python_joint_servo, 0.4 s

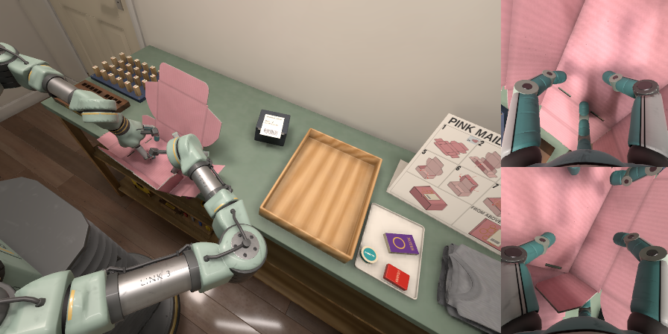R joints 73 42 -78 110 -133 66 -133, 557 -83 46, 42 49 -77, 89 -4 46, 98, tips 0 -56 146, 49 28 147, -50 30 146. L joints 93 24 -103 110 -140 90 -60, 520 59 25, 36 -3 -93, -53 -83 -18, 62, tips 0 39 146, 34 -20 147, -33 -20 146. Torso joints 270. Base. Camera 198 -498 680, 54 25 -80, 50 -87 7
right.servo_j([1.266, 0.734, -1.366, 1.922, -2.322, 1.152, -2.323])
right.gripper.move(0.098)
right.move_thumb(0.000, -0.056, 0.146)
right.move_index(0.049, 0.028, 0.147)
right.move_middle(-0.050, 0.030, 0.146)
left.servo_j([1.616, 0.415, -1.796, 1.920, -2.445, 1.570, -1.045])
left.gripper.move(0.062)
left.move_thumb(0.000, 0.039, 0.146)
left.move_index(0.034, -0.020, 0.147)
left.move_middle(-0.033, -0.020, 0.146)
torso.move(0.270)
base.move(0.000, 0.000, 0.000)

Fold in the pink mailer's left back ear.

right.servo_j([1.222, 0.735, -1.380, 1.970, -2.417, 1.134, -2.255])
right.gripper.move(0.095)
right.move_index(0.048, 0.027, 0.147)
right.move_middle(-0.047, 0.026, 0.147)
left.servo_j([1.592, 0.414, -1.813, 1.910, -2.478, 1.553, -1.031])
left.gripper.move(0.070)
left.move_thumb(0.000, 0.043, 0.148)
left.move_index(0.033, -0.020, 0.147)
left.move_middle(-0.040, -0.020, 0.148)
